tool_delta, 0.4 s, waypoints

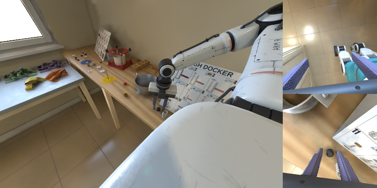R 103 445 355, 0 100 0, 97 0 -23, 42. L -323 157 -146, 0 100 0, 70 0 72, 128. Base. Head -46 43. Camera 465, 0 68 73, 100 0 0

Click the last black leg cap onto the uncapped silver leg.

R500500505501500498460 B500500500 E500500
